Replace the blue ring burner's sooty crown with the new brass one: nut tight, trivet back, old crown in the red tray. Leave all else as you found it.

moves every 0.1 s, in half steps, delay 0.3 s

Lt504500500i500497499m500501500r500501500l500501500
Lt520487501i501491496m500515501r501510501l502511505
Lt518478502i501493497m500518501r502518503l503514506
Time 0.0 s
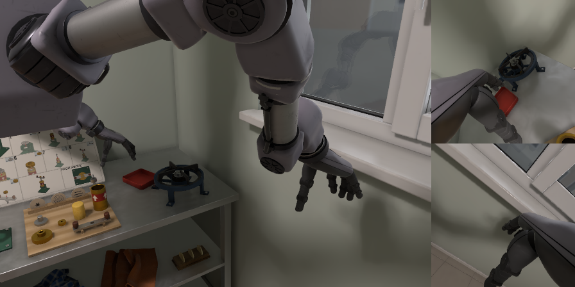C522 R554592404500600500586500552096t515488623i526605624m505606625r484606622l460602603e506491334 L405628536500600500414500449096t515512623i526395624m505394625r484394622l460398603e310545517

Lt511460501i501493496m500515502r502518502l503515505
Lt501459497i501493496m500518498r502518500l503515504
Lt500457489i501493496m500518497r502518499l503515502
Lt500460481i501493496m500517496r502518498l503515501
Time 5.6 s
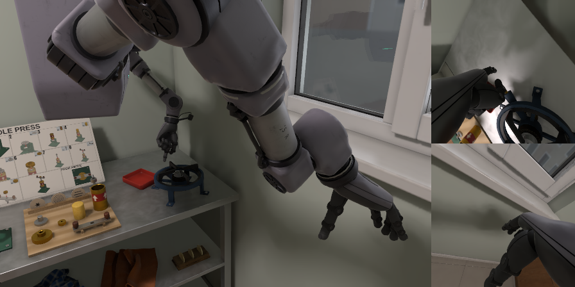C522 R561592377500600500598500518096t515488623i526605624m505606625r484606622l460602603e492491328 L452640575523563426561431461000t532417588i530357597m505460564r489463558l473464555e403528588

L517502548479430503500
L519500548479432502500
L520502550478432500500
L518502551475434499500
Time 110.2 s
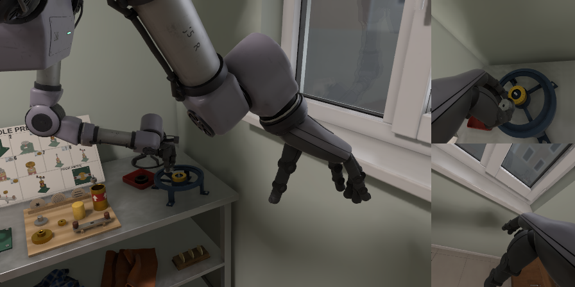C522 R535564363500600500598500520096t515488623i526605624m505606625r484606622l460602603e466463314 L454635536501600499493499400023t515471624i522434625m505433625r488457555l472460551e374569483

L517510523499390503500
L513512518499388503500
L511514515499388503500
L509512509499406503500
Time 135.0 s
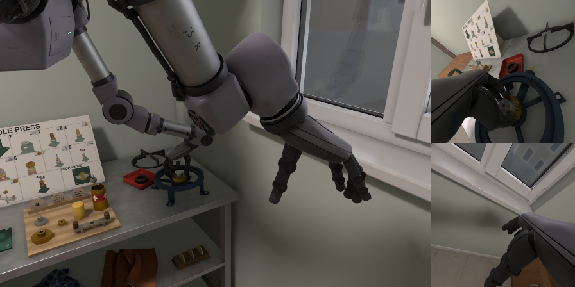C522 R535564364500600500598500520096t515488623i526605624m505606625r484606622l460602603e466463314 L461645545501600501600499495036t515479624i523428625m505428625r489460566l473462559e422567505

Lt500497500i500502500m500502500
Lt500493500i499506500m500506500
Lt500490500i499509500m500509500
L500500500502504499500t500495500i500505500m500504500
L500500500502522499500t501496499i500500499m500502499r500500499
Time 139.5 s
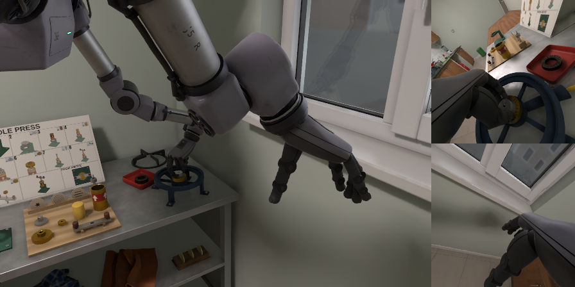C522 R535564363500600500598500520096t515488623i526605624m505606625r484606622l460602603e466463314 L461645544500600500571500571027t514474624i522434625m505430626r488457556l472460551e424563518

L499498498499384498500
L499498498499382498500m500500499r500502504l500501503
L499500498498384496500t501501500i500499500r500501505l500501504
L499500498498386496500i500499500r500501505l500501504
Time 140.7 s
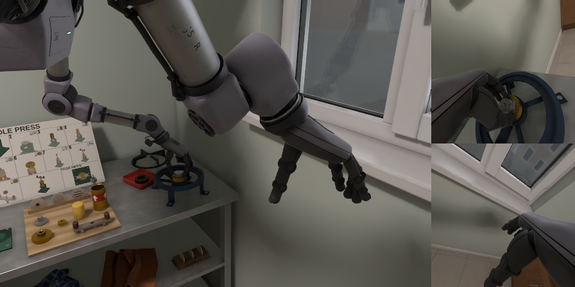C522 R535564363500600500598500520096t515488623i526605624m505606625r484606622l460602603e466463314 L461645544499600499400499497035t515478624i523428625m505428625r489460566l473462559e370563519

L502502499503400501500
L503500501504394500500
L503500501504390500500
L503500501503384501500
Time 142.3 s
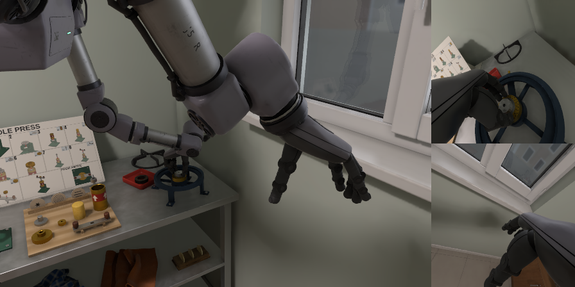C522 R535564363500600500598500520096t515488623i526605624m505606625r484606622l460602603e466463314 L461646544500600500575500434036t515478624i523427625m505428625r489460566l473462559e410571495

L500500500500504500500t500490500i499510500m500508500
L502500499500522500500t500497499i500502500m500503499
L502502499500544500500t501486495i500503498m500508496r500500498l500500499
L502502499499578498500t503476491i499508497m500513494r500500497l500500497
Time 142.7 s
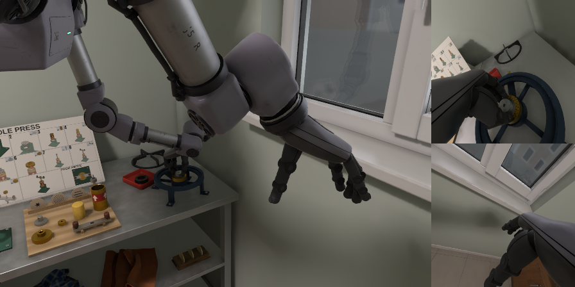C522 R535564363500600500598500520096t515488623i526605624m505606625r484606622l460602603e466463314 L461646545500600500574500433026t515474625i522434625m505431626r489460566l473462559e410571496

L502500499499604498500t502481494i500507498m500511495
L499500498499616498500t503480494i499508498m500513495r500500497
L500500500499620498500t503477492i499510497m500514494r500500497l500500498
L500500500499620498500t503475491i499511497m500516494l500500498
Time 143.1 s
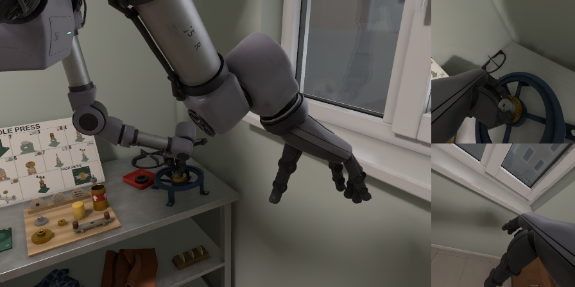C522 R535564363500600500598500520096t515488623i526605624m505606625r484606622l460602603e467463314 L461646544500600499542500409025t514472624i522434625m505431626r489459563l473462557e403572493

L499500498499618498500m500515494r500500497l500500498
L499500498499614498500l500499498
L499500498499604498500r500499497l500499498
L499500498499598498500
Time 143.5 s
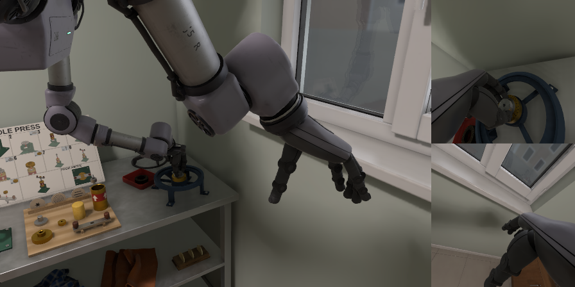C522 R535564363500600500598500520096t515488623i526605624m505606625r484606622l460602603e466463314 L461646544499600500458499409025t515472624i522434625m505431626r489459560l473462555e382571493

L500500500497596499500i499511496r500499498l500499498
L500500500497594499500
L498500501498594501500
L500500500498594501500r500499499l500499499
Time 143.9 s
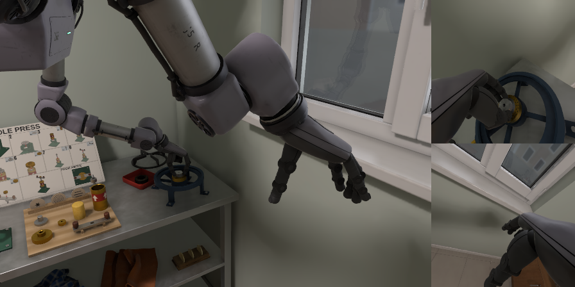C522 R535564364500600500598500520096t515488623i526605624m505606625r484606622l460602603e466463314 L461646544500600501408500461025t515472624i522434625m505431626r488459557l473461552e370567504

L500500500498602501500
L498500501498610501500
L498500501496620502500
L498500501496620502500
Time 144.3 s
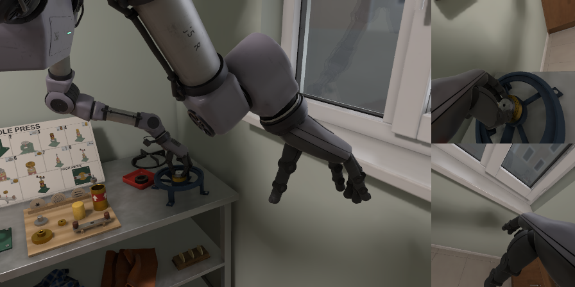C522 R535564364500600500598500520096t515488623i526605624m505606625r484606622l460602603e466463314 L461646544500600501404500528025t515472624i522434625m505431626r488458556l472460551e371562522

L500498500496608502500
L499498498499580503500
L499498498499564503500
L497498499499556503500
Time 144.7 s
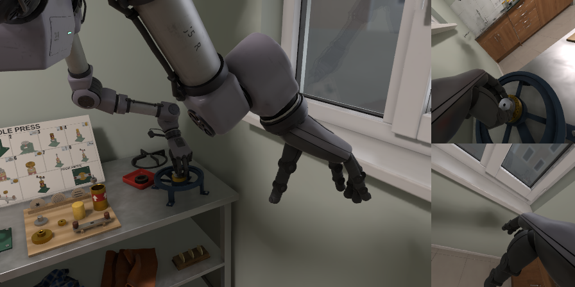C522 R535564363500600500598500520096t515488623i526605624m505606625r484606622l460602603e467463314 L461646544501600501456500590025t516472624i522433625m505431626r488457555l472460550e388561532

L496498500499556503500t499476492
L496498500501556502500
L497500499500492500500
Lt498476491i499510497
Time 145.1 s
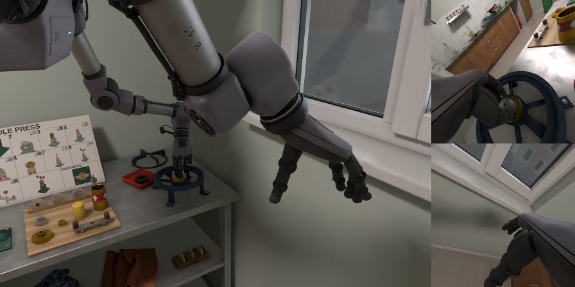C522 R535564363500600500598500520096t515488623i526605624m505606625r484606622l460602603e466463314 L461646544501600500500500600024t518472624i522433625m505432626r488457555l472460550e403562530

L503500501
hold
hold
L504500498501522502500
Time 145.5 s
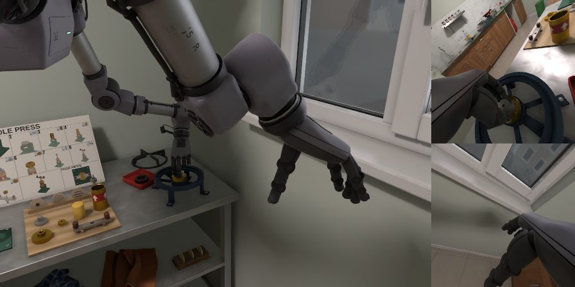C522 R535564364500600500598500520096t515488623i526605624m505606625r484606622l460602603e466463314 L460646544501600499502501600023t514471624i522436624m505431626r488457555l472460550e405562529

L504498498501544502500
L502498499501536502500
hold
hold
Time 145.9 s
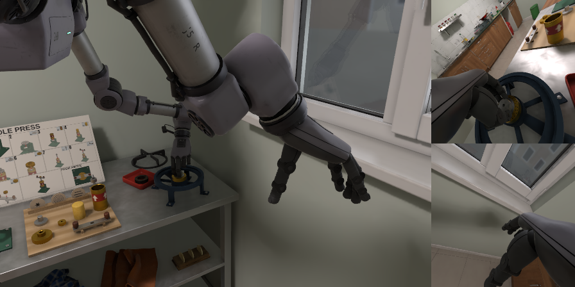C522 R535564364500600500598500520096t515488623i526605624m505606625r484606622l460602603e466463314 L461646544500600499512501599023t515471624i522435624m505431626r488457555l472460550e407562529

hold
hold
L502500499502524499500
L502500499502542499500
L504500498500534500500t498476492i500508498m500517493
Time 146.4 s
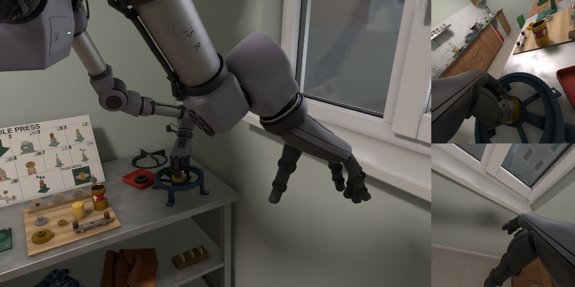C522 R535564364500600500598500520096t515488623i526605624m505606625r484606622l460602603e466463314 L460646544500600499522501598023t517471624i522435624m505431626r488457555l472460550e411562527

hold
hold
L505500496502502499500
Lt496477491
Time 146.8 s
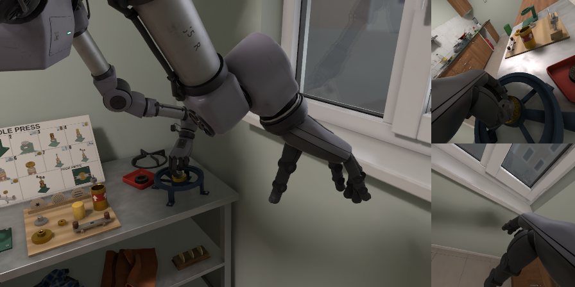C522 R535564364500600500598500520096t515488623i526605624m505606625r484606622l460602603e467463314 L460646545500600499540501592023t518471624i522436624m505431626r488457555l472460550e416562525

hold
Lt497472488i500509497m500519491
Lt499465483i499513495m500523489
L507500497t499464483m500524489
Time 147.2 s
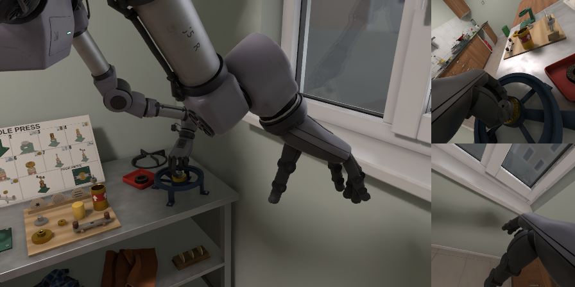C522 R535564364500600500598500520096t515488623i526605624m505606625r484606622l460602603e467463314 L460646545500600500541500591022t517471624i522437624m505431626r488457555l472460550e416562525

hold
L506500495500502500500
L506500495500510500500
L508500494502518499500
L508500494501526497500
L510500493499530498500
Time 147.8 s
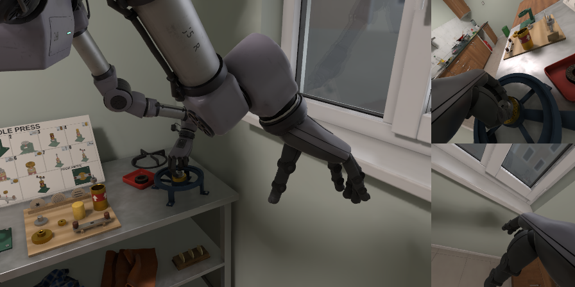C522 R535564364500600500598500520096t515488623i526605624m505606625r484606622l460602603e466463314 L460646545500600500542500591021t516470623i522438623m505431626r488457555l472460550e416562525

L510500493500530500500t498465483i500509497m500525488
L510500493502526499500
L509500491501516497500
hold
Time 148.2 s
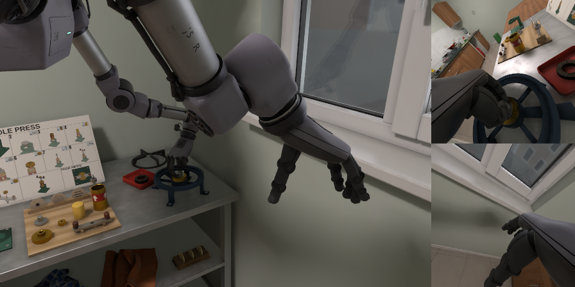C522 R535564364500600500598500520096t515488623i526605624m505606625r484606622l460602603e466463314 L459646545499600499555501583018t516469623i522440623m505431626r488457555l472460550e419562523

L509500491
hold
L503500496500500500500
hold
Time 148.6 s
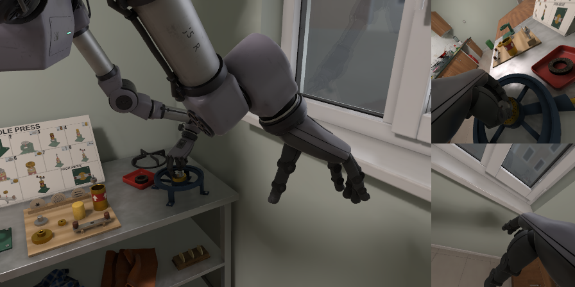C522 R535564364500600500598500520096t515488623i526605624m505606625r484606622l460602603e467463314 L460646546499600500564501577019t517469623i522440623m505430626r488457555l472460550e421562521

Lt496466483m500526487
hold
L501500497500500500500
hold
hold
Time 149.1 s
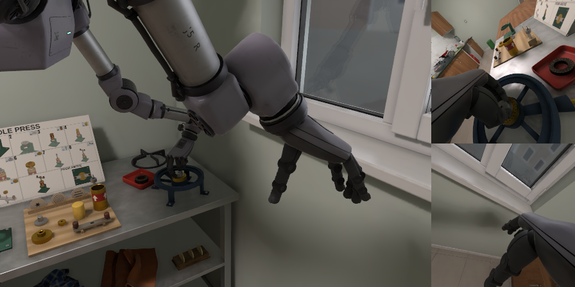C522 R535564364500600500598500520096t515488623i526605624m505606625r484606622l460602603e466463314 L460646546499600499563501578018t517468623i522440623m505430626r488457555l472460550e422562521

L501500497
Lt498468486i500507498m500524489
Lt497484494i500503499m500513495
Lt500501500i500500499m500501500
Li500499500m500499500
hold
Lt499500500i500499500m500498500
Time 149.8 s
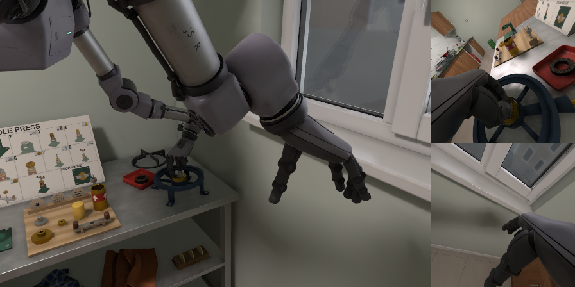C522 R535564364500600500598500520096t515488623i526605624m505606625r484606622l460602603e466463314 L460646546499600499562502578019t517469623i522440623m505430626r488457555l472460550e422562522

Lt499501500i500499500m500497500
Lt499505500i501494501m500495500r500500501l500500501
Lt498508500i501491502m500497500r500501505l500501504
Lt498508500i501491501m500500499r500501506l501503505
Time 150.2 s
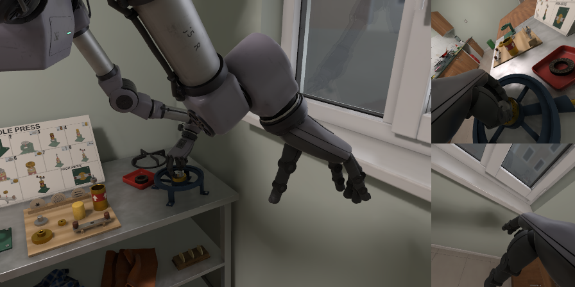C522 R535564364500600500598500520096t515488623i526605624m505606625r484606622l460602603e466463314 L459646546499600499563501578023t517471624i522438623m505429626r488457555l472460550e421562522

Lt499504500i500495501m500502499r500501505l501502506
L502490499502504499500t500501501r500501505
L506472495502506499500t500499501r500501504l500500503
L502464499502480499500r500501503l500500502
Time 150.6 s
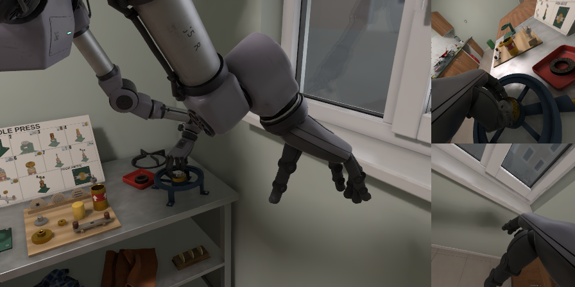C522 R535564363500600500598500520096t515488623i526605624m505606625r484606622l460602603e466463314 L460646545499600499563501578037t515479624i523429624m505426626r488458561l473462555e421562521

L491464513500438500500r500501502
L475468536500408500500
L462476551499394498500
L454484561499390498500
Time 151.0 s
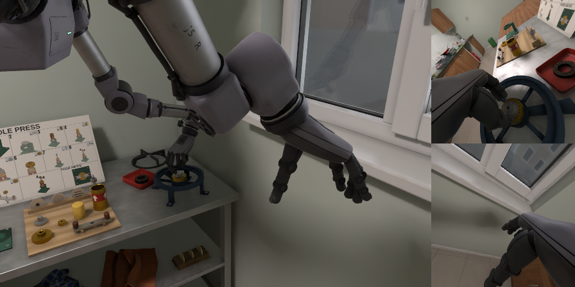C522 R535564363500600500598500520096t515488623i526605624m505606625r484606622l460602603e466463314 L460640545500600501556500583036t515479625i523428625m505427625r489460565l473462559e417563522

L445488572497388499500
L443492577496390497500
L439496582498390496500
L443498577501392497500
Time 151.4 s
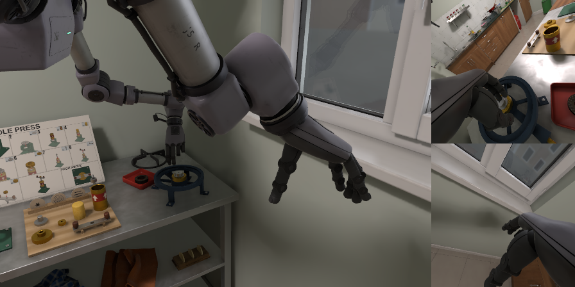C522 R535564363500600501598500520096t515488623i526605624m505606625r484606622l460602603e466463314 L452636556499600501485498599036t515479625i523428625m505427625r489460566l473462559e394557539

L450498572501388497500
L460500556501400497500
L466500545501416497500
L473500537502428499500
